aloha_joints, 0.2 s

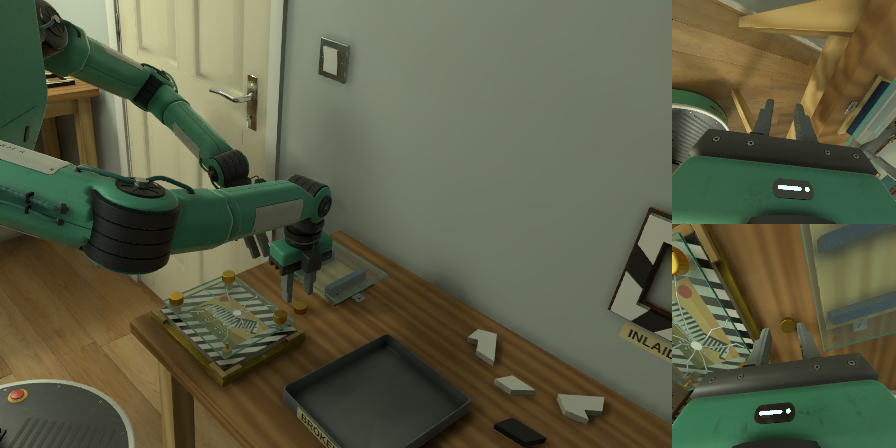R joints 80 8 -100 68 -94 73 -69, 650 36 848, -1 5 -100, 76 65 3, 38. L joints 28 58 -57 110 -134 50 -73, 540 274 774, 43 -28 -86, 72 -47 51, 30. Torso joints 669. Base. Camera 713 -883 1529, 0 87 -49, 99 6 10
[0.489, 1.010, -0.990, 1.927, -2.346, 0.873, -1.270, 0.27, 1.391, 0.132, -1.753, 1.185, -1.633, 1.269, -1.206, 0.35, 0.669, 0.000, 0.000, 0.000]

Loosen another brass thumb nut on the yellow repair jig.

[0.489, 1.010, -0.990, 1.928, -2.347, 0.874, -1.269, 0.27, 1.383, 0.241, -1.693, 1.341, -1.619, 1.200, -0.841, 0.35, 0.669, 0.000, 0.000, 0.000]
